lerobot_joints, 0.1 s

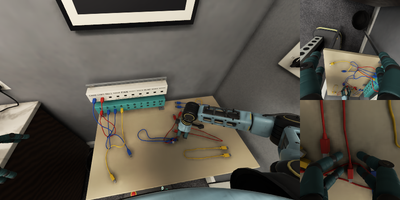R joints 44 60 -78 110 58 -72 -101, 376 -248 798, -1 -1 -100, -90 43 0, 26, tips 18 -21 131, 19 21 131, -19 22 131, -19 -21 131. L joints 95 114 -95 119 103 -86 -165, 304 439 1021, 5 -26 -96, 99 16 1, 112, tips 18 66 131, 19 -66 131, -19 -66 131, -19 66 131. Torso joints 753. Base. Camera 127 -12 1449, 63 -11 -77, -17 -99 0
{"right_j1.pos": 44.1, "right_j2.pos": 59.7, "right_j3.pos": -78.5, "right_j4.pos": 110.0, "right_j5.pos": 58.0, "right_j6.pos": -72.3, "right_j7.pos": -101.3, "right_grip.pos": 24, "right_thumb_x.pos": 18.5, "right_thumb_y.pos": -21.5, "right_thumb_z.pos": 130.9, "right_index_x.pos": 18.6, "right_index_y.pos": 21.0, "right_index_z.pos": 131.2, "right_middle_x.pos": -18.6, "right_middle_y.pos": 21.8, "right_middle_z.pos": 131.1, "right_ring_x.pos": -18.6, "right_ring_y.pos": -21.3, "right_ring_z.pos": 131.2, "left_j1.pos": 95.2, "left_j2.pos": 113.8, "left_j3.pos": -95.1, "left_j4.pos": 119.5, "left_j5.pos": 102.7, "left_j6.pos": -86.3, "left_j7.pos": -165.4, "left_grip.pos": 100, "left_thumb_x.pos": 18.4, "left_thumb_y.pos": 66.0, "left_thumb_z.pos": 131.0, "left_index_x.pos": 18.6, "left_index_y.pos": -66.3, "left_index_z.pos": 130.9, "left_middle_x.pos": -18.6, "left_middle_y.pos": -65.5, "left_middle_z.pos": 131.0, "left_ring_x.pos": -18.6, "left_ring_y.pos": 65.9, "left_ring_z.pos": 131.1, "t1.pos": 753.4, "forward.pos": 0.0, "left.pos": 0.0, "turn_left.pos": 0.0}

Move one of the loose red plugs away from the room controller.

{"right_j1.pos": 44.1, "right_j2.pos": 59.6, "right_j3.pos": -78.5, "right_j4.pos": 109.9, "right_j5.pos": 58.0, "right_j6.pos": -72.2, "right_j7.pos": -101.2, "right_grip.pos": 16, "right_thumb_x.pos": 18.5, "right_thumb_y.pos": -17.5, "right_thumb_z.pos": 130.9, "right_index_x.pos": 18.6, "right_index_y.pos": 16.0, "right_index_z.pos": 131.2, "right_middle_x.pos": -18.6, "right_middle_y.pos": 16.8, "right_middle_z.pos": 131.1, "right_ring_x.pos": -18.6, "right_ring_y.pos": -16.3, "right_ring_z.pos": 131.2, "left_j1.pos": 95.2, "left_j2.pos": 113.8, "left_j3.pos": -95.1, "left_j4.pos": 119.4, "left_j5.pos": 102.7, "left_j6.pos": -86.3, "left_j7.pos": -165.4, "left_grip.pos": 100, "left_thumb_x.pos": 18.4, "left_thumb_y.pos": 65.8, "left_thumb_z.pos": 130.9, "left_index_x.pos": 18.6, "left_index_y.pos": -66.1, "left_index_z.pos": 130.7, "left_middle_x.pos": -18.6, "left_middle_y.pos": -65.9, "left_middle_z.pos": 130.9, "left_ring_x.pos": -18.6, "left_ring_y.pos": 66.0, "left_ring_z.pos": 130.5, "t1.pos": 753.4, "forward.pos": 0.0, "left.pos": 0.0, "turn_left.pos": 0.0}
